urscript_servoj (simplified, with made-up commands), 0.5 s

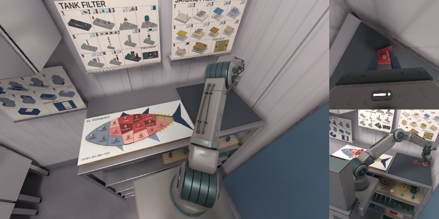R joints 32 57 -27 61 26 45 -4, 582 -533 47, 22 -30 -93, -81 -59 0, 33. Torso joints 532. Base. Head -17 49. Camera -2 127 641, 63 -19 -75, -29 -96 0
servoj([0.5550, 0.9982, -0.4658, 1.0630, 0.4465, 0.7864, -0.0639])
rq_move(180)
set_torso([0.532])
set_base([0.000, 0.000, 0.0000])
set_head([-0.2952, 0.8497])

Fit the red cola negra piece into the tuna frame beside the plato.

servoj([0.5567, 1.0074, -0.4619, 1.0648, 0.4484, 0.7750, -0.0652])
rq_move(255)
set_base([0.000, 0.000, 0.0004])
